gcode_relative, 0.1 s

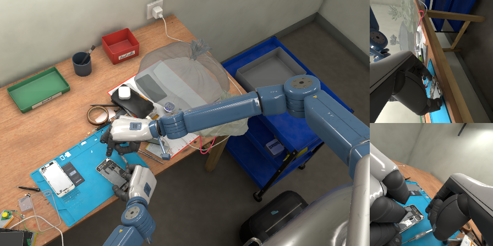R 750 120 51, 17 45 -88, 60 66 45, 0, tips 29 62 114, 25 67 176, 9 62 106, -14 57 94, -31 55 85. L 639 126 19, 72 20 -66, -26 96 0, 38, tips 20 -24 176, 21 -105 178, 9 -62 94, -14 -59 84, -30 -58 76. Camera 178 408 1323, 35 -40 -85, -59 -79 13

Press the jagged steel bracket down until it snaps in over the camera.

T1 G91 G1 X0.1 Y1.5 Z-2.3 A0.5 B-2.8 C2.3 S0.0
T2 G91 G1 X0.0 Y0.0 Z0.0 A0.0 B0.0 C0.0 S23.5
